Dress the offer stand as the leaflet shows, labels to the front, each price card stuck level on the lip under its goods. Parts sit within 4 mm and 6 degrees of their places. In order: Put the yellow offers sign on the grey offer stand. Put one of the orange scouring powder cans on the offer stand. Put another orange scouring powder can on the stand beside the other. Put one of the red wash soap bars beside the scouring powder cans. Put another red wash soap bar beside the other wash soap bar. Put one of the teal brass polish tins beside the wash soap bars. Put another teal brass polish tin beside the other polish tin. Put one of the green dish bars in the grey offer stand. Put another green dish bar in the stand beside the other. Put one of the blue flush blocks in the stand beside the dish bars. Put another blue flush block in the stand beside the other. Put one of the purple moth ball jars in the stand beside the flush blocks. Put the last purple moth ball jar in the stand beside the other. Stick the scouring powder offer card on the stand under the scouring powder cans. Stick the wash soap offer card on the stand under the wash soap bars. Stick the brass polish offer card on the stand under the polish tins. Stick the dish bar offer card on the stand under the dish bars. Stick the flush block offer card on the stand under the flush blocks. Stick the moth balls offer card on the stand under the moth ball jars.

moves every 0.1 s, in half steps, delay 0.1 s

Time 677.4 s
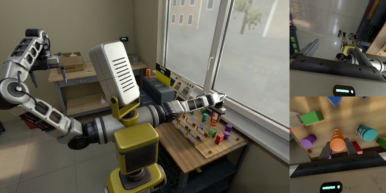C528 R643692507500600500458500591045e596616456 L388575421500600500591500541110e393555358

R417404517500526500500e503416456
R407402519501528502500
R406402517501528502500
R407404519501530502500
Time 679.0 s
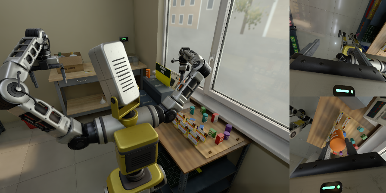C528 R569612522501600500536500593045e574565450 L387575421500600500591500541110e393555358

R494494501e502504504
Re501502502
hold
hold
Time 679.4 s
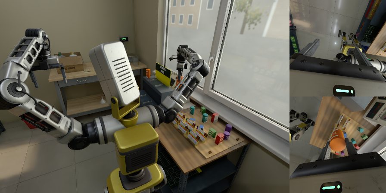C528 R566609522500600500539500592045e574565451 L388575421500600500591500541110e393555358

B504500500
B511500500
B520500500
R498500505499500498500 B528500501
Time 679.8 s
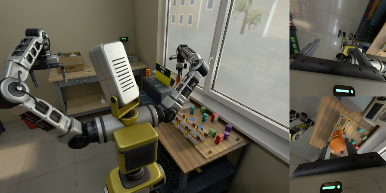C528 R565609525500600500539500592045e573565453 L387575423500600501591500541110e393555359

B536500501
B544500501
B551500500
B556500501
